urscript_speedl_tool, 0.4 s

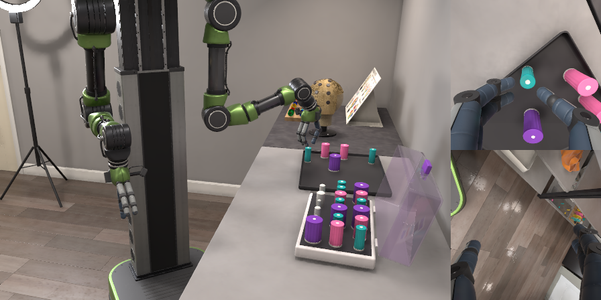R -301 603 1154, 21 87 -45, 37 -50 -79, 126, tips 0 -75 146, 12 74 147, -12 74 147. L 347 539 1662, -1 100 -1, 84 1 55, 31, tips 0 25 146, 12 -24 147, -12 -23 147. Base. Camera 636, 0 33 94, 100 0 0

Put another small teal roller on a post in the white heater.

speedl(in_tool([0.000, 0.000, 0.000, 0.00, 0.00, 0.00]), a=5) # right
rq_move(0) # right
set_thumb([0.000, 0.000, 0.000]) # right
set_index([0.000, 0.000, 0.000]) # right
set_middle([0.000, 0.000, 0.000]) # right
speedl(in_tool([0.001, 0.002, 0.002, -0.01, 0.00, -0.01]), a=5) # left
rq_move(192) # left
set_thumb([0.000, 0.000, 0.000]) # left
set_index([0.000, 0.000, 0.000]) # left
set_middle([0.000, 0.000, 0.000]) # left
set_base([0.000, 0.000, 0.000])
